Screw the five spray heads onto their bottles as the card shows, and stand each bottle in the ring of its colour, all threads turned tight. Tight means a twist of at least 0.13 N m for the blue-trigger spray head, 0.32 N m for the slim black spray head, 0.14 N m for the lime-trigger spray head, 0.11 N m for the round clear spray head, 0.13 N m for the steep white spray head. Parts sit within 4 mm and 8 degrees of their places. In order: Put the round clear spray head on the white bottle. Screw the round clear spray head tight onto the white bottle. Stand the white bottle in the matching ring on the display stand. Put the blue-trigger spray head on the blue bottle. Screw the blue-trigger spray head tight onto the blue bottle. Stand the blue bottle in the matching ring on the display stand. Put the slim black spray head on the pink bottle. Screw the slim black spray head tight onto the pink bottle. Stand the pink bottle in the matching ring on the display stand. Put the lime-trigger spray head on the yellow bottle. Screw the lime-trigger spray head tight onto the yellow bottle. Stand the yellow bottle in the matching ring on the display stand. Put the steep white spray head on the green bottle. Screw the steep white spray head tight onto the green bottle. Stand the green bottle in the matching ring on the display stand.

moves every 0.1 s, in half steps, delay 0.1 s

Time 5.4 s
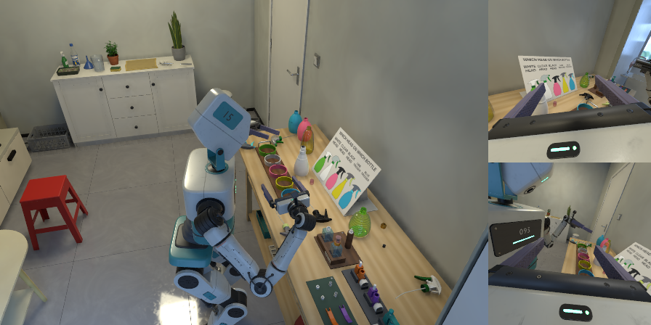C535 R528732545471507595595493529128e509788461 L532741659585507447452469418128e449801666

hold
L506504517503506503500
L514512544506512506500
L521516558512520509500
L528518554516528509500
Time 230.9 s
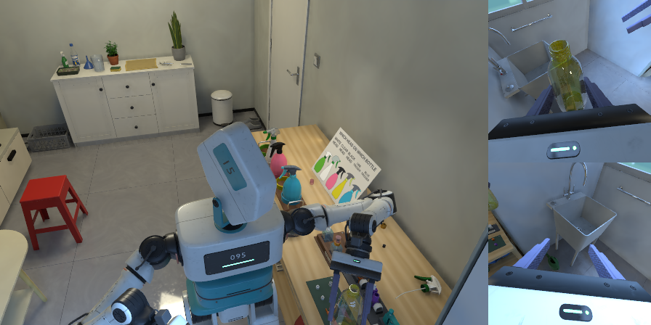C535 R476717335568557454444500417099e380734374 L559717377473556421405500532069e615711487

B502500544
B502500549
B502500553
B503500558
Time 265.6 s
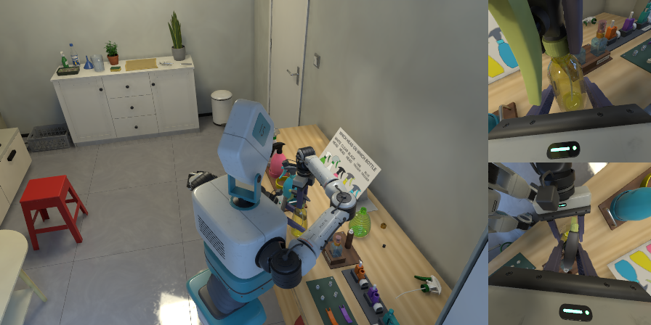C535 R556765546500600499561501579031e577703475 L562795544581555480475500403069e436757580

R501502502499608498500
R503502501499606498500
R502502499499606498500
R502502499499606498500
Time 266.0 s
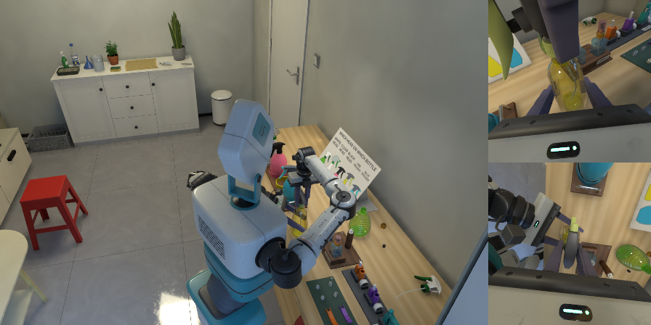C535 R555766546500600499599500511031e577702475 L562795544581556479475500403069e436757580

R502502499499608498500
R502502499499608498500
R502502499499606498500
R503502501497606499500
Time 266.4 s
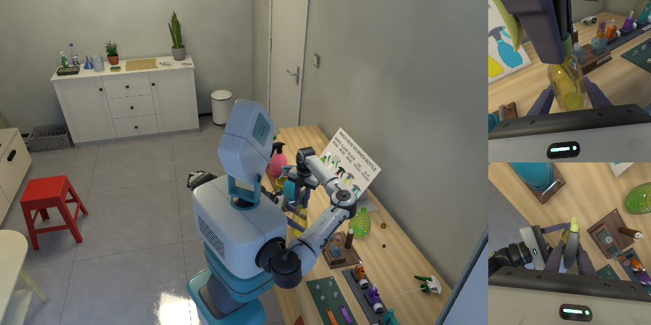C535 R555766546499600500577500436031e577701474 L562795544580556480475500403069e436757580

R503502501497606499500
R500502500497608499500
R500502500497608499500
R500502500497606499500
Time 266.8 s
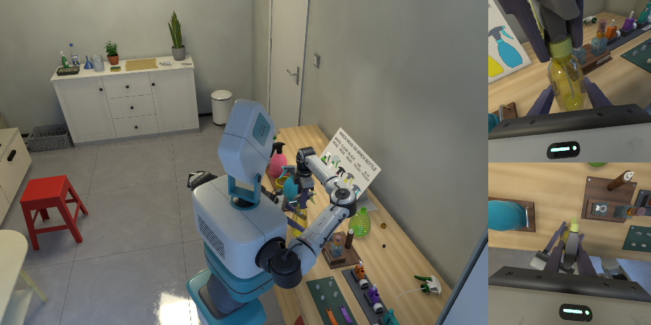C535 R556766546499600500507500400031e577699474 L562795544580556480475500403069e436757580

R502502499497606499500
R501502497497606499500
R501502497498600501500
R500502500498562501500
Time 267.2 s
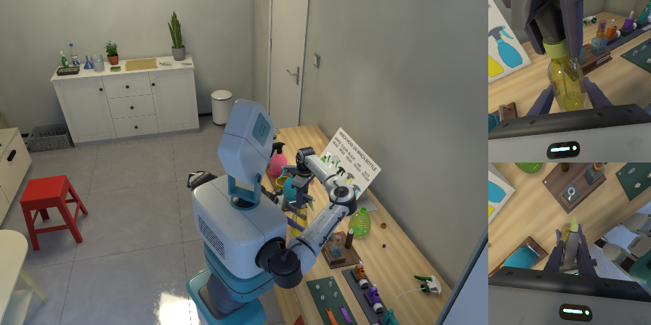C535 R556766546500600500434500425031e576696474 L562795544580556480475500403069e436757580

R500500500498522501500
hold
hold
R500500500498500501510
R500500500498500501509
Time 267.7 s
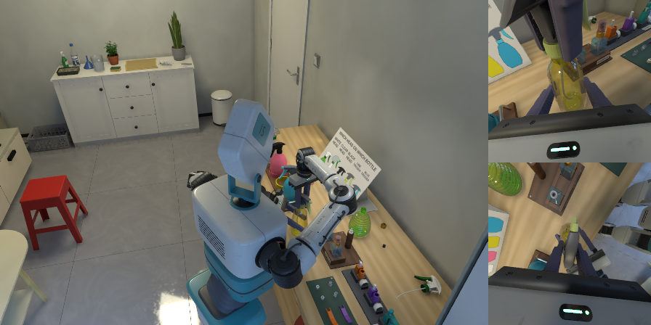C535 R556766546500600500416500446031e576696474 L562795544580556480475500403069e436757580

hold
hold
hold
hold
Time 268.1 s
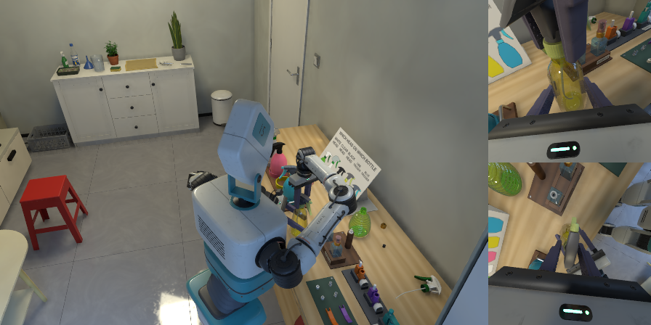C535 R556766546500600500416499447041e576696474 L562795544581556480475500403069e436757580

R500502500500492500500
R500502500500454500500
R500500500500412500500
R500500500500394500500
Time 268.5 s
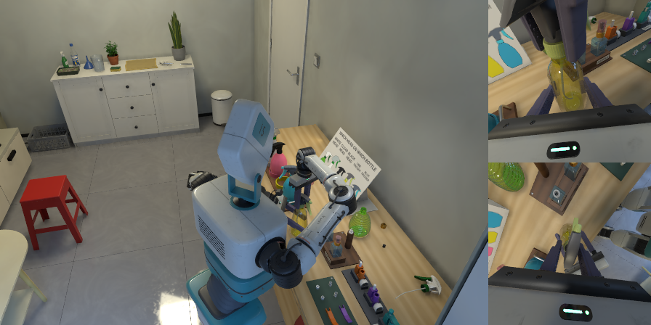C535 R556766546499600499424499435040e576696474 L562795544581556480475500403069e436757580

R500500500500390500500
R500500500500388500500
R500500500501388502500
R500500500501390502500
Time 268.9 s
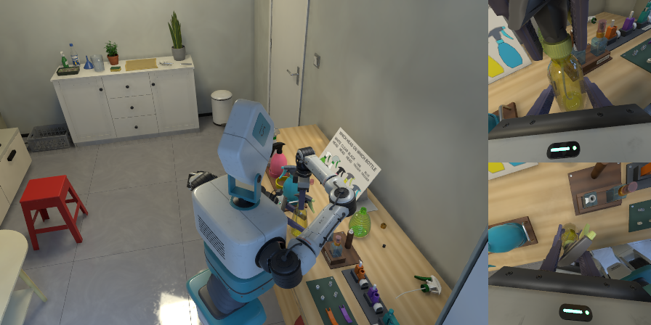C535 R555766546500600499496499400040e576698475 L562795544581556480475500403069e436757580

R503500501500390500500
R501500502500390500500
R500500500500388500500
R500500500500388500500
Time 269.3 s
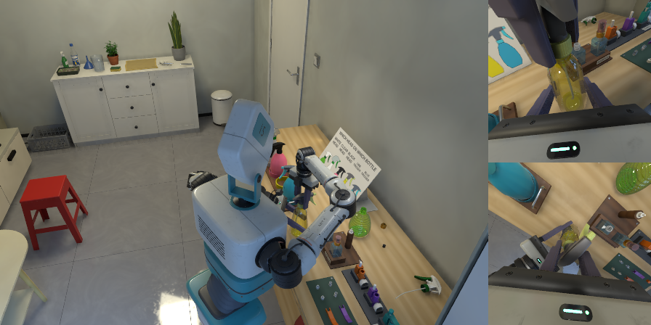C535 R556766546500600499571499430040e577701475 L562795544581556480475500403069e436757580

R500500500500390500500
R501500502501390502500
R500500500501388502500
R500502500500388500500
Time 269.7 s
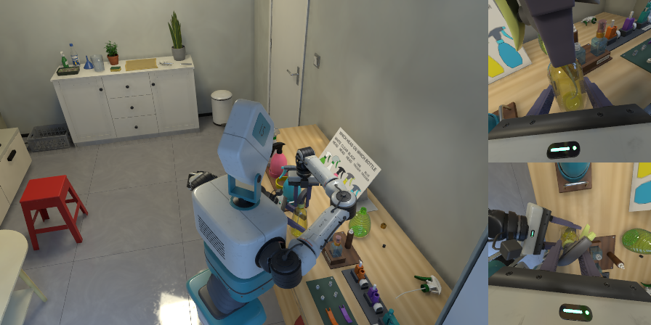C535 R556766546500600500600500506040e577702474 L562795544581555480475500403069e436757580

R498502501500390500500
R498500501500390500500
R500500500500388500500
R500500500498388501500
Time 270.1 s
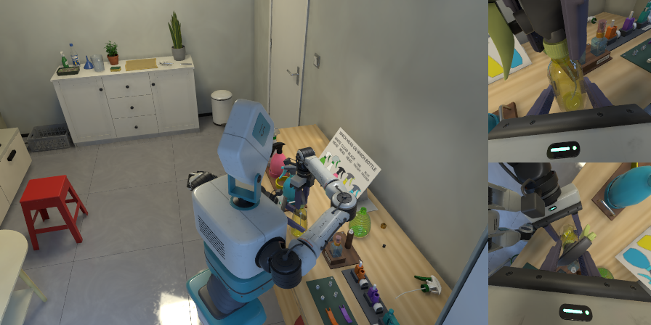C535 R556766546500600500563500578040e578704474 L562795544581556480475500403069e436757580

R500500500498390501500
R500500500500390500500
R500500500500390500500
R500500500500390500500
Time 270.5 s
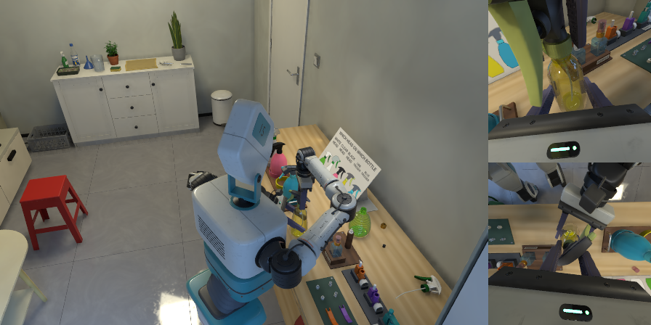C535 R556766546500600500484500599040e578705475 L562795544581556480475500403069e436757580

R500502500501388502500
R500500500501388502500
R502500499500390500500
R500500500500390500500
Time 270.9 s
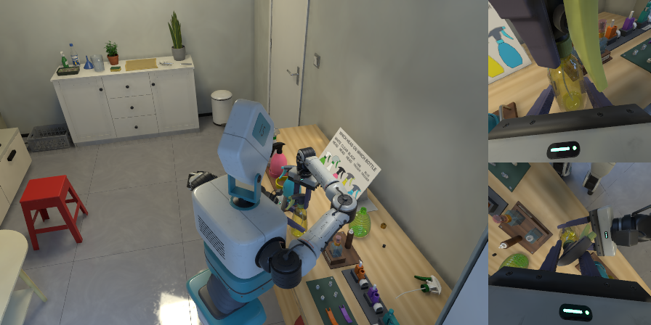C535 R555766546499600500416499554040e578706475 L562795544581556480475500403069e436757580

R500500500500396500500
R501500502500434500500
hold
hold
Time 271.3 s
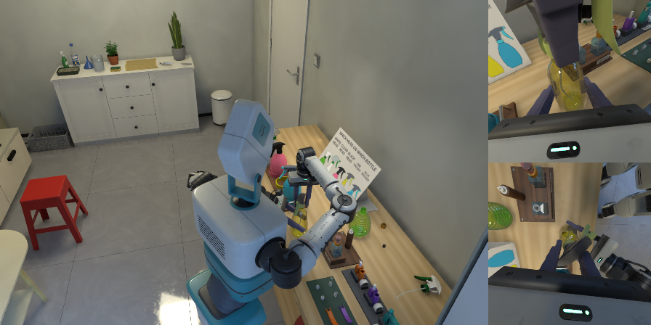C535 R555766546499600499401499488040e577706475 L562795544580556480475500403069e436757580

R502502499500500500492
hold
hold
R500500500
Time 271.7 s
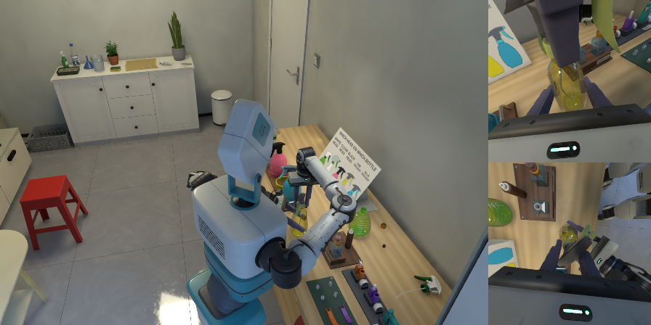C535 R556766546499600499401499487040e578706475 L562795544580556480475500403069e436757580

hold
R500500500500500500492
hold
hold
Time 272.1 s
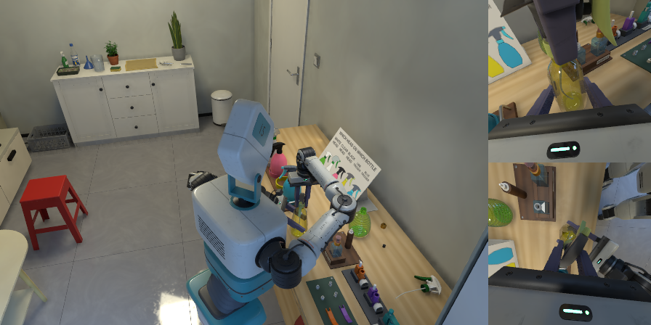C535 R556766546499600499401499487031e578706475 L562795544581556480475500403069e436757580

R500500500500508500500
R500500500500546500492
R500500500500588500500
R500500500500608500500
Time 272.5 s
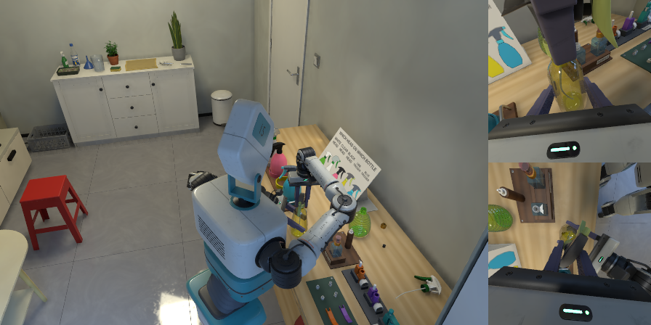C535 R556766546499600500400499501031e578706475 L562795544581556480475500403069e436757580

R501500502500610500500
R501500502500610500500
R500500500499612498500
R500500500499612498500
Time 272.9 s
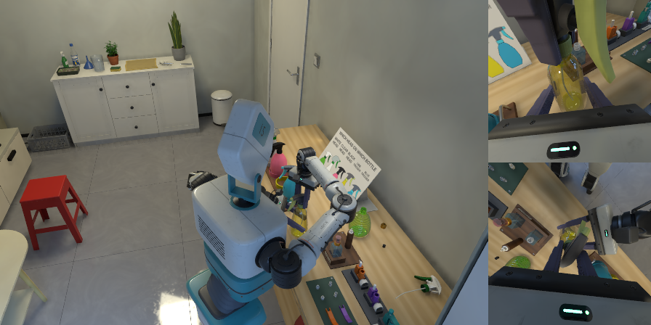C535 R556766546499600500433500574031e578706475 L562795544581556480475500403069e436757580

R500500500499610498500
R502500499499610498500
R500500500499612498500
R502500499499612498500
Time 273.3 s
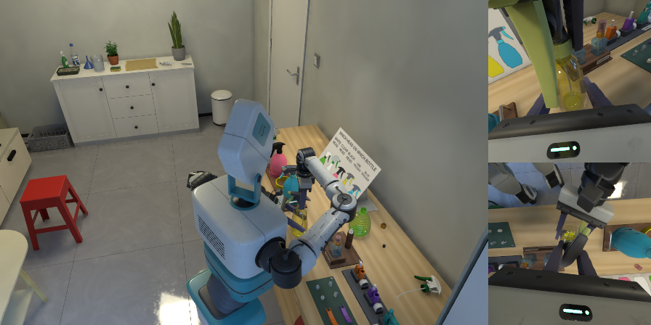C535 R555766546499600500509500600031e578705474 L562795544581556480475500403069e436757580

R500500500499610498500
R502500499499610498500
R500500500499612498500
R502500499499612498500
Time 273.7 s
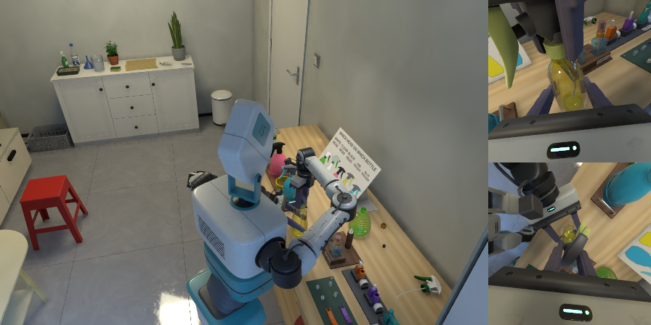C535 R556766546500600500580500560031e578704474 L562795544581556480475500403069e436757580

R500500500499610498500
R502500499497610499500
R500500500497612499500
R500500500499612498500
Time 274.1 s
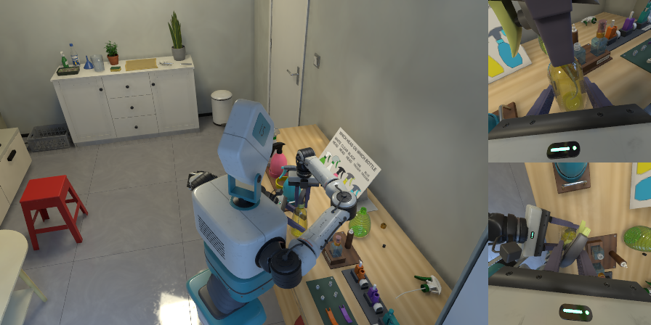C535 R556767546500600500598500481031e577702474 L562795544580556480475500403069e436757580

R500500500499612498500
R502500499498610501500
R502500499498610501500
R500500500497612499500
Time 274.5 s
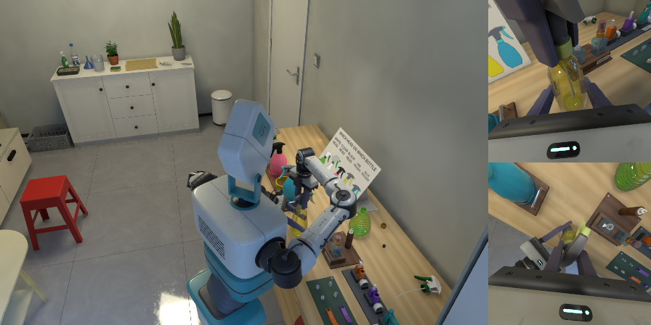C535 R556767546500600500551500414031e577701474 L562795544580556479475500403069e436757580

R500500500497612499500
R500500500500610500500
R500500500500610500500
R500500500500612500500
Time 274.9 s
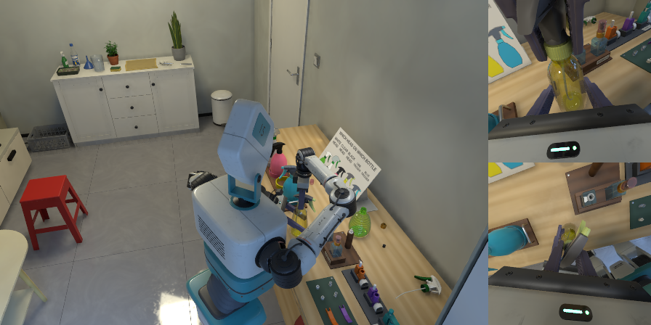C535 R556767546500600500471500404031e577699474 L562795544580556480475500403069e436757580

R500500500500604500500
R500500500500564500500
R500500500498524501500
hold
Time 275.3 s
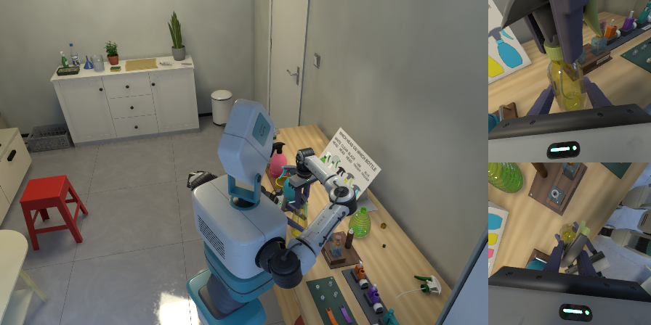C535 R555767546500600500416500445031e576697474 L562795544580556480475500403069e436757580

R500500500500500500500
hold
hold
R500500500500500500510
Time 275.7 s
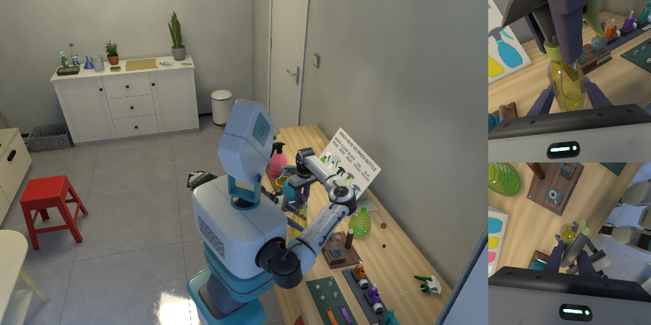C535 R555767546500600500415500447031e576697474 L562795544580556480476500403069e436757580

R500500500500500500509
hold
hold
R500500500500492500500
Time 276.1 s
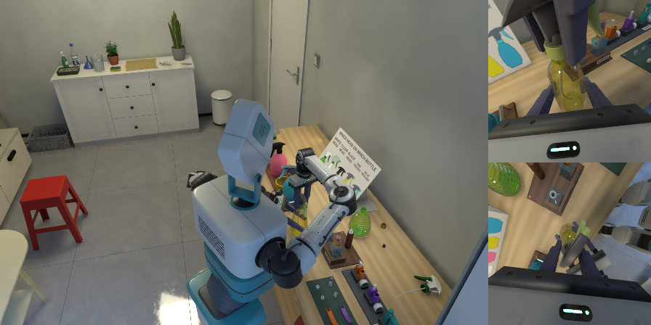C535 R555767546500600500415500447041e576697474 L562795544581556480475500403069e436757580

R500500500500452500500
R500500500498412501500
R500500500498394501500
R503500501501390502500
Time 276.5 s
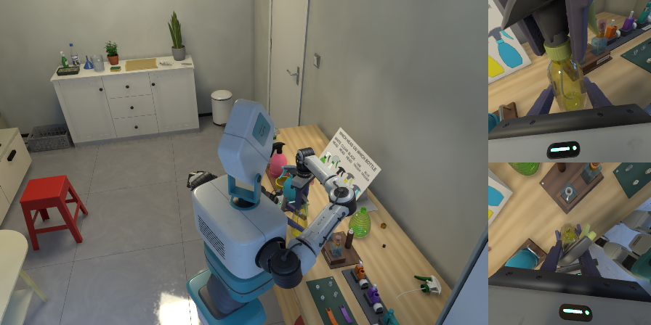C535 R555767546500600499446499416040e576698474 L562795544580556480475500403069e436757580

R503500501501388502500
R500500500500388500500
R498500501500390500500
R500502500500390500500
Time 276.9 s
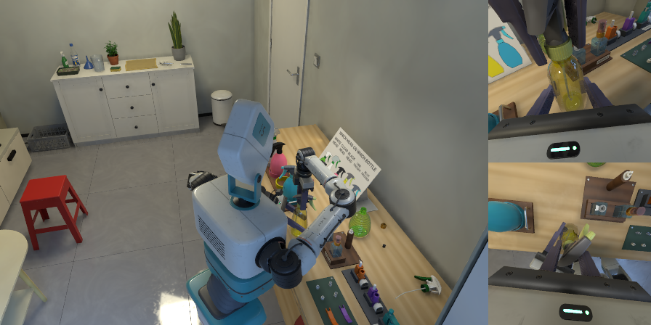C535 R556767546500600499527499404040e576700475 L562795544581556480476500403069e436757580

R501500502501388502500
R500500500501388502500
R500500500500390500500
R500500500500390500500
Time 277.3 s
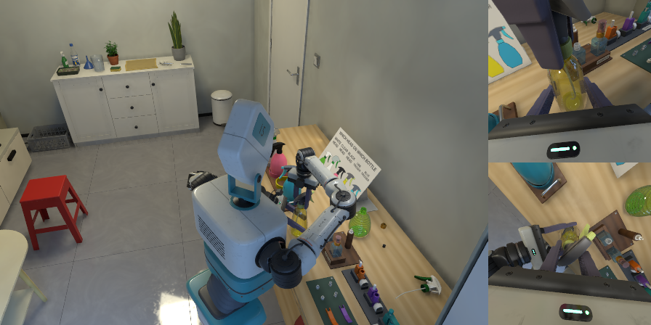C535 R556767546500600499590500455040e577702475 L562795544581556480476500403069e436757580

R500500500500388500500
R500502500501388502500
R501502502501390502500
R501500502500390500500
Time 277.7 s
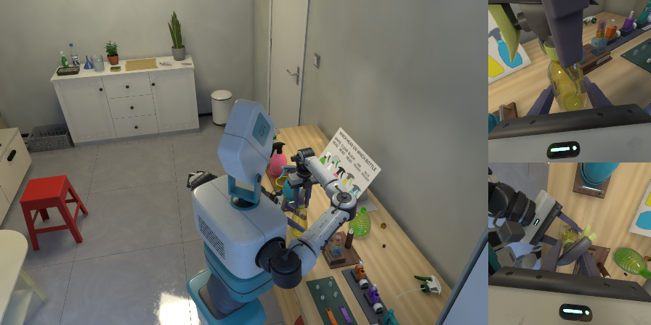C535 R556767546500600500593500537040e577703474 L562795544581556480475500403069e436757580

R500500500500390500500
R500500500500388500500
R500500500500388500500
R500500500500390500500
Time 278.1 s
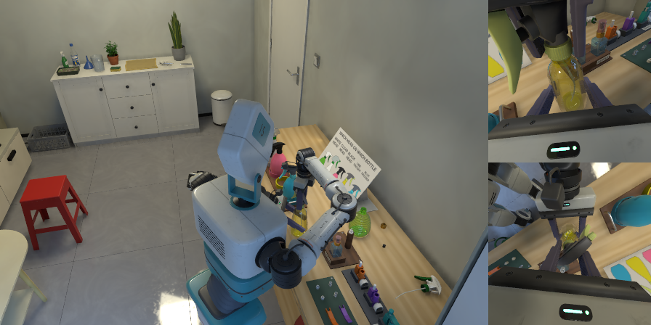C535 R556767546500600500535500594040e578704474 L562795544581556480475500403069e436757580

R500500500500390500500
R500500500500390500500
R500500500498388501500
R500500500498388501500
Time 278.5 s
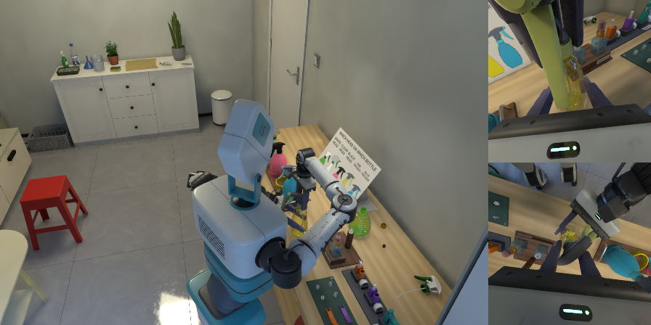C535 R556767546500600500455500589040e578705474 L562795544581556480475500403069e436757580

R500500500500390500500
R500500500500390500500
R500500500500388500500
R500502500501396502500
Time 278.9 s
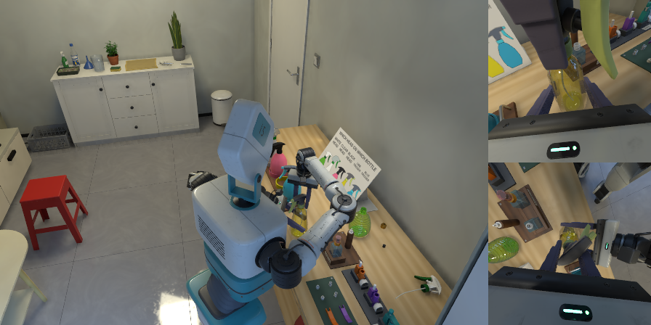C535 R556767546500600500403500526040e578706475 L562795544581556480475500403069e436757580

R500502500500436500500
R502500499500478500500
hold
R501500502500500500492
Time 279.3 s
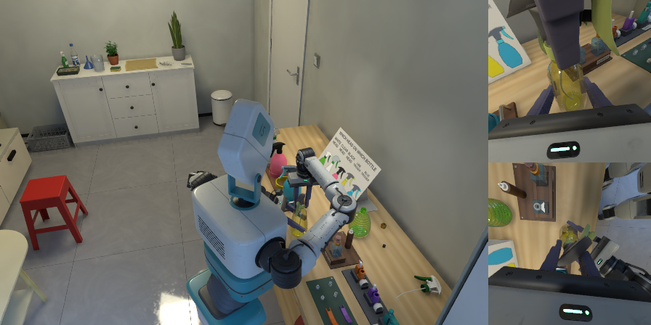C535 R556767546499600499401499487040e578707475 L562795544581556480475500403069e436757580

hold
R500500500
hold
R502500499500500500492
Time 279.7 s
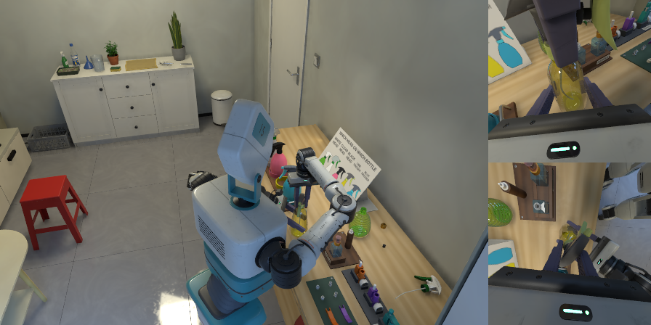C535 R555767546500600499401500487032e577707475 L562795544581556480475500403069e436757580

hold
R500500500500500500492
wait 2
R500500500500546500500
R500500500500590500500
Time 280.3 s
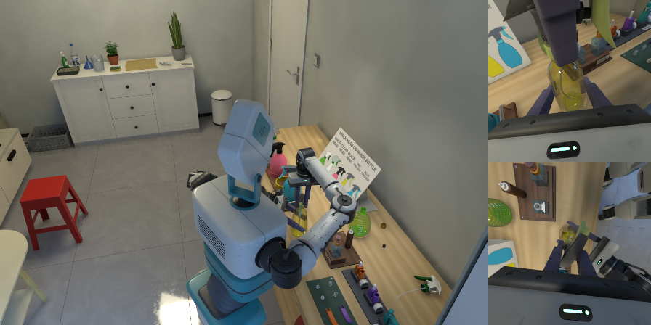C535 R556767546500600500401500487031e578707475 L562795544581556480475500403069e436757580

R500500500500606500500
R501500502500606500500
R501500502500606500500
R500500500500608500500
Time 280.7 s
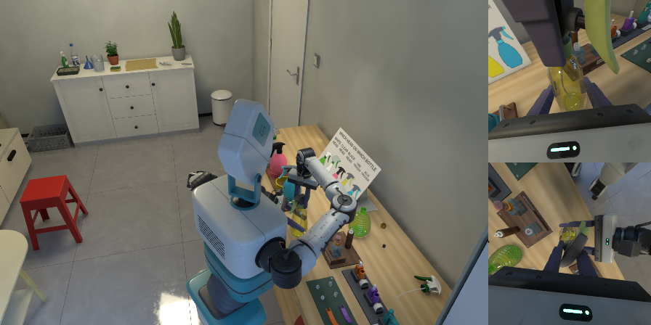C535 R556767546499600500417500556031e578706475 L562795544581556480475500403069e436757580

R500500500501608497500
R500500500499606498500
R501500502500606500500
R501500502499608498500
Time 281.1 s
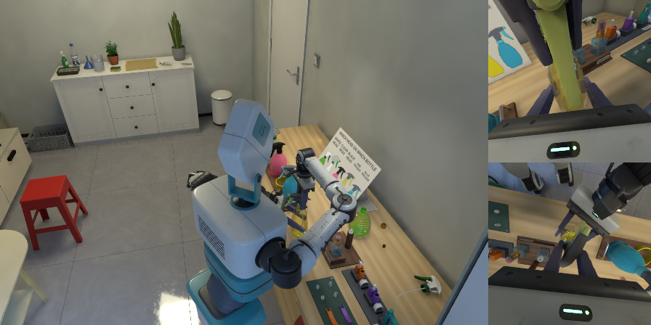C535 R555767546500600500483500599031e578705475 L562795544581556480475500403069e436757580

R500500500499608498500
R502500499499606498500
R502500499499606498500
R502500499499608498500
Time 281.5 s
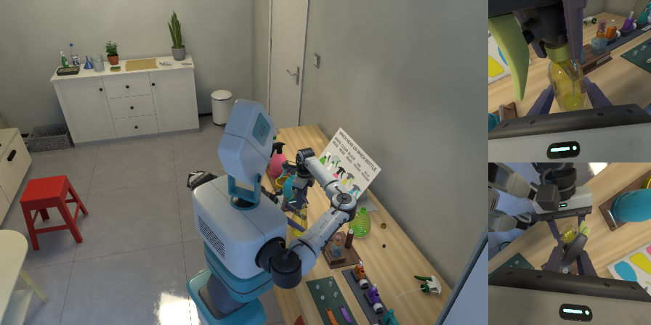C535 R555767546500600500559500580031e578704475 L562795544581556480475500403069e436757580

R502500499499608498500
R502500499499606498500
R502500499499606498500
R500500500499608498500
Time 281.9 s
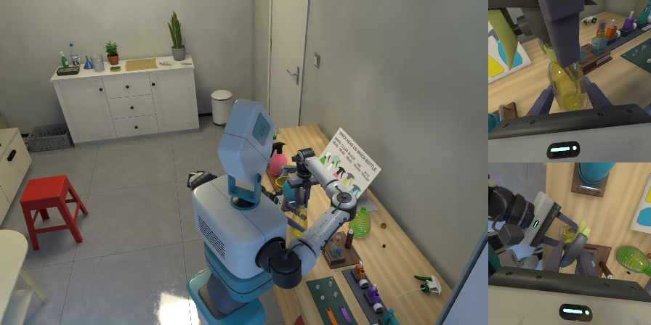C535 R556767546500600500599500513031e578703474 L562795544580556480475500403069e436757580

R500500500497608499500
R500500500497608499500
R502500499499606498500
R502500499499606498500
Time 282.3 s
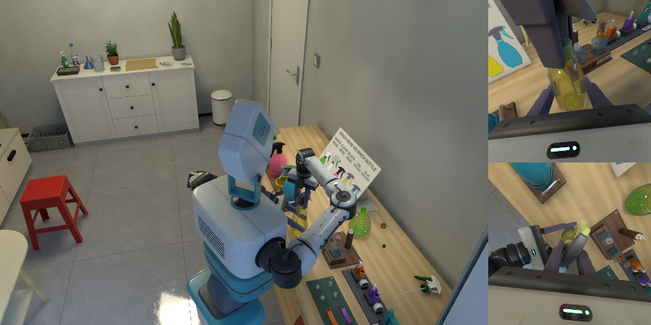C535 R555767546500600500578500437031e577702474 L562795544580556479475500403069e436757580

R502500499498608501500
R500500500497608499500
R500500500497606499500
R500500500499604498500
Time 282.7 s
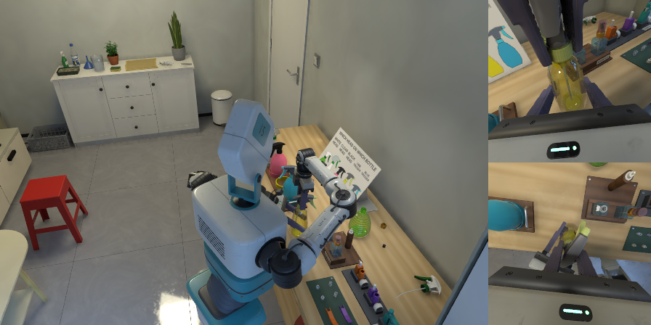C535 R556767546500600500508500400031e577700474 L562795544580556479475500403069e436757580

R502500499500586500500
R502500499500564500500
R500500500498556501500
R500500500498552501500
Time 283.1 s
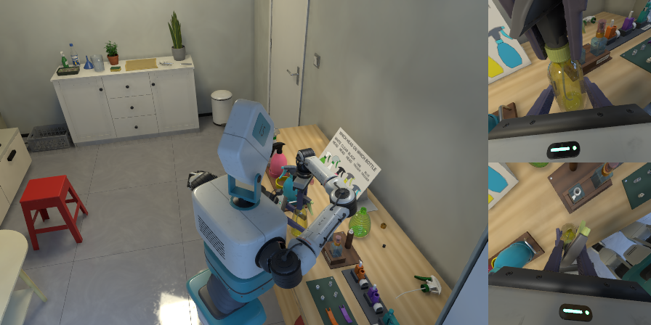C535 R556767546500600500448500415031e577699474 L562795544580556479475500403069e436757580

R500500500500532500500
R500500500500512500500
hold
hold
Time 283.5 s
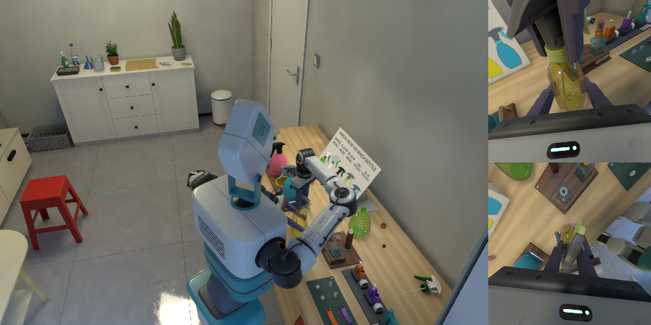C535 R556767546499600500430499429031e576698474 L562795544580556478474500403069e436756580

R501500502500504500510
R501500502500504500509
hold
hold
R500500500500496500500
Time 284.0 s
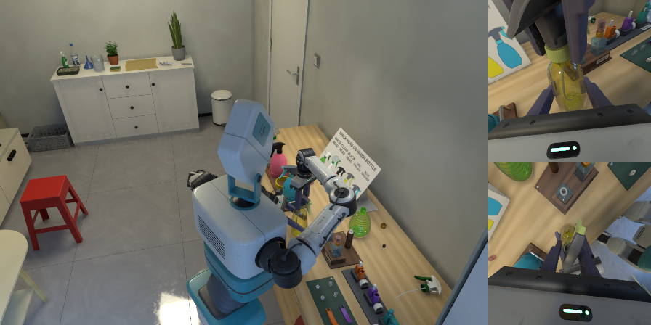C535 R556767546499600499429499429040e576698474 L562795544580556479475500403069e436756580

R500500500500464500500
R500500500500428500500
R500502500500410500500
R500502500500408500500
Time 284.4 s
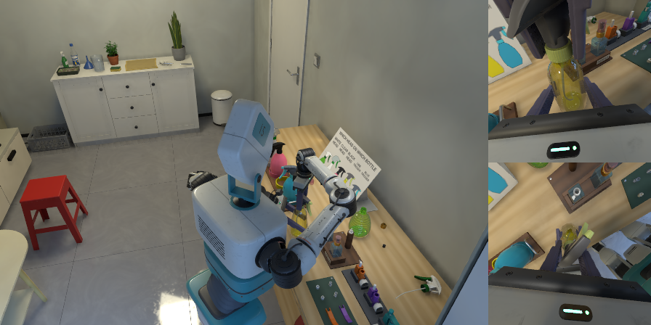C535 R556767546500600499459499409040e576699474 L562795544581556480475500403069e436757580

R500500500500408500500
R500500500500408500500
R500500500500408500500
R500500500500414500516
